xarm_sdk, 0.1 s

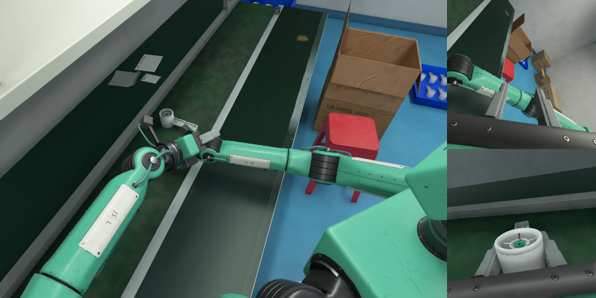R 752 306 52, 54 77 -33, 82 -58 0, 54. L 519 205 319, 38 -88 -29, -54 -46 70, 40. Camera 18 416 878, 59 -30 -75, -43 -90 2
right.set_servo_cartesian([751.8, 305.6, 52.4, -179.3, -70.8, 54.1])
right.set_gripper_position(420)
left.set_servo_cartesian([518.8, 204.9, 319.4, 112.1, -40.5, 8.5])
left.set_gripper_position(313)

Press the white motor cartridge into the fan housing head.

right.set_servo_cartesian([748.2, 302.7, 29.9, -179.4, -65.0, 54.4])
right.set_gripper_position(346)
left.set_servo_cartesian([517.4, 203.9, 320.2, 112.1, -40.6, 8.4])
